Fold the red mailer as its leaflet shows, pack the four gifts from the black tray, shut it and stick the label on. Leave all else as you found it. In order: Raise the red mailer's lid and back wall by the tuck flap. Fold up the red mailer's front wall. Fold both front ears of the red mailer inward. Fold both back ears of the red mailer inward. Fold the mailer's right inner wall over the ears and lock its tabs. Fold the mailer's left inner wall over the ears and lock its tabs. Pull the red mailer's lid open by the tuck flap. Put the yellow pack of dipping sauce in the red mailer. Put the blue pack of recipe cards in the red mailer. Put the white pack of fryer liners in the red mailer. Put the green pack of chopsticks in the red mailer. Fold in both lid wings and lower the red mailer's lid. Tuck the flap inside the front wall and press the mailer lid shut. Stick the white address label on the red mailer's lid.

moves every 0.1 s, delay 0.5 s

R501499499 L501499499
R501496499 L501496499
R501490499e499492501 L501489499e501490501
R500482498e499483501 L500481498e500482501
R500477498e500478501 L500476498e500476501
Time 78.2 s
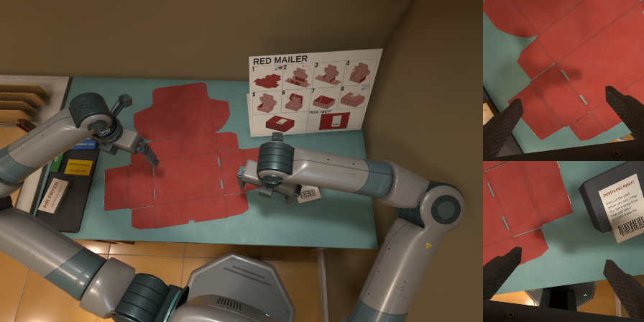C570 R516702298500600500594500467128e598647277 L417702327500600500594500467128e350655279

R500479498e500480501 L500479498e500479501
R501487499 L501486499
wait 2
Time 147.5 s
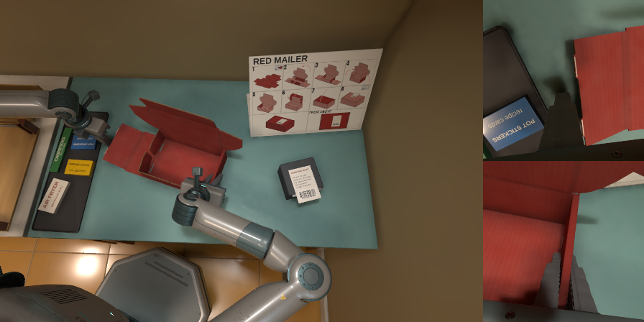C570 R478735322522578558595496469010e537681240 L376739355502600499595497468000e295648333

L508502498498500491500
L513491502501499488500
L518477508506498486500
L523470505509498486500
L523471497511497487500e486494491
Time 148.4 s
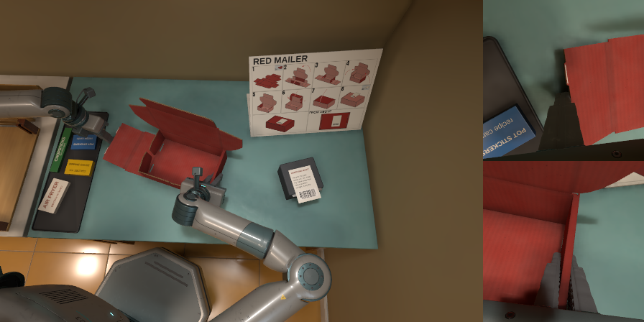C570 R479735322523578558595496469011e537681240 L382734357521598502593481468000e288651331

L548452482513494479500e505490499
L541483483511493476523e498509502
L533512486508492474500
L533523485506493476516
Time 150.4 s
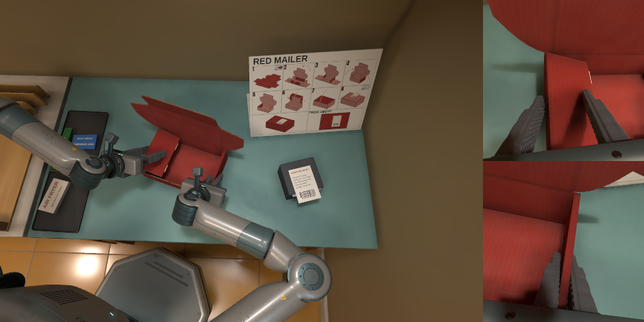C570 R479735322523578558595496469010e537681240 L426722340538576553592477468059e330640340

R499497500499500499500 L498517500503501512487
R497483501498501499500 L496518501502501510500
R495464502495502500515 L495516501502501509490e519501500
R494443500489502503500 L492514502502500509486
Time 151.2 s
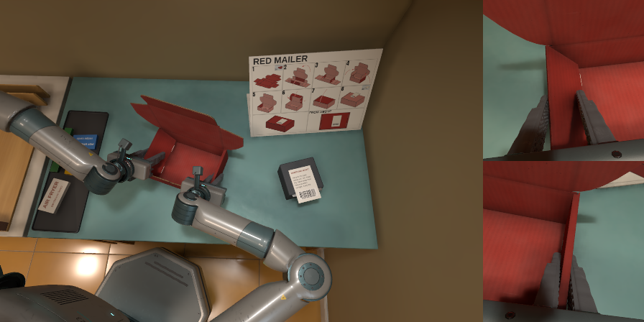C570 R479733322524579556594495467010e537680241 L425728341523578558594496467036e341639339

R437481526487500504495
R429494532490500503500
R426498533491501503494 L496504501500499501494
R426499534491501503500
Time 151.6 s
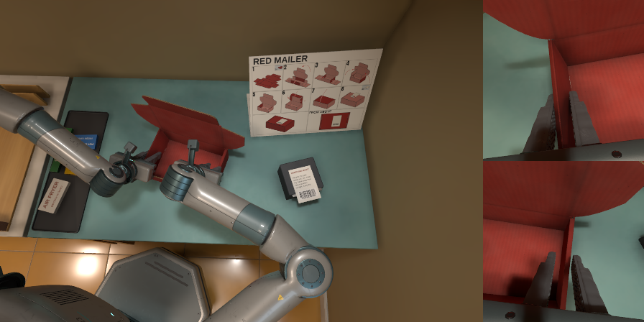C570 R474709322518591537594495467021e530660249 L422732342518578560594504467018e345639339

R426500533491501503497e426491543
R431506531492500503500e429495536
R440514527494500503495e437502529 L497503500500500503500
R461529518497500502500
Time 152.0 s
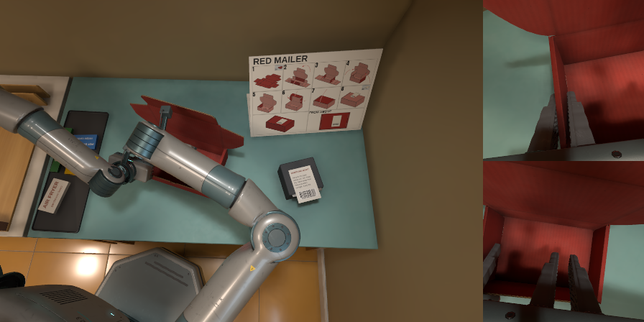C570 R454704331514596524594494467010e515655264 L421732342518578560594504466012e345640340

R480539510499500501500 L498503500
R495532503
hold
hold
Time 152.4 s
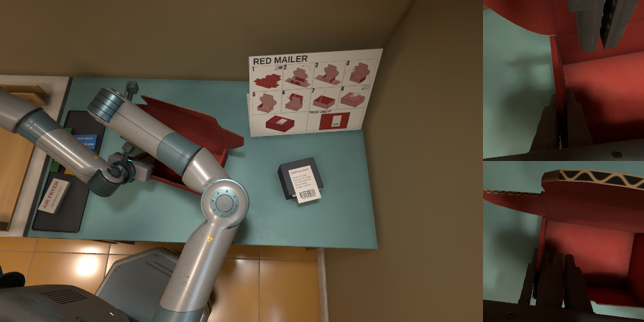C570 R427706344510599511594494467000e484652282 L421733342519578560594503467010e344640340

hold
hold
hold
hold
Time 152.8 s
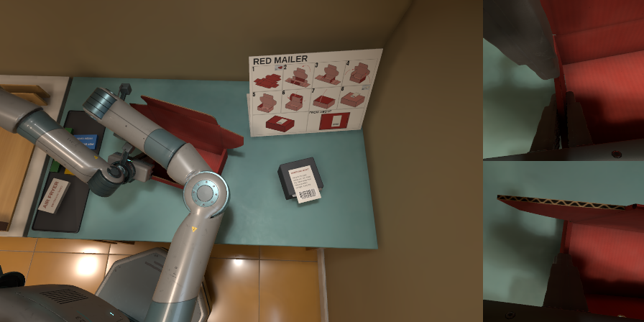C570 R421716346509599510594494467000e479658285 L421733342518578560594504466010e344640340

R501499498
hold
hold
R501499499
hold
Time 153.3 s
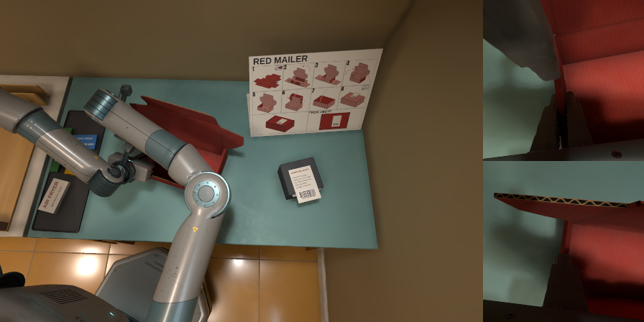C570 R421716346509599510594494467000e480658285 L421733342518578560594504466010e344640340

hold
R501506499
R502513498500500501500
R502519498
R501519498
R501522499 L499506500
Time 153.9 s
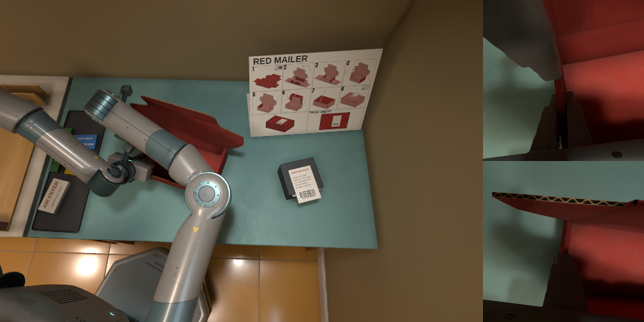C570 R422716346509599510594494467000e480658285 L421733342518578560594504466010e344640340

R501525499 L499510500
hold
R500524499
hold
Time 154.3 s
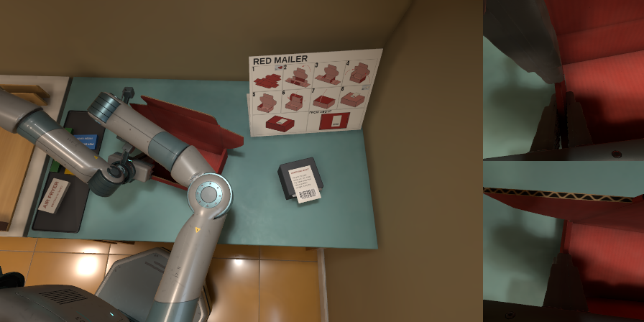C570 R422719346508599511594496467000e481660285 L421733342518578560594504466010e344640340

hold
hold
R500523499499500500500
hold
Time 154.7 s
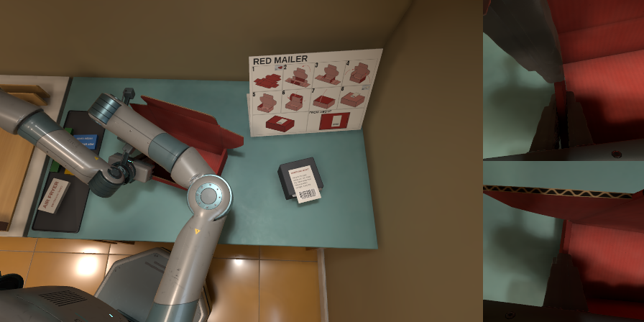C570 R422719346509599511594495467000e481661285 L421734342518578560594504466010e345641340

hold
hold
R501513499
R501501500499499500500
R502478499500500500500
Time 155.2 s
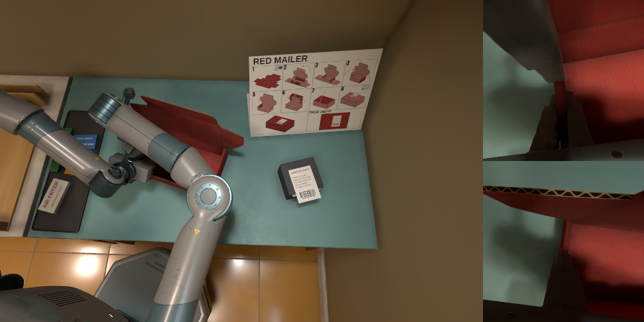C570 R422719346509599510594495467000e481661285 L421734342518578560594504467010e345642340

R504454497501503501510
R510437489504515503500 L498504500500499502500
R516438480505527505511
R521446475506536506500e528463478
R524452474507540507511e530459473
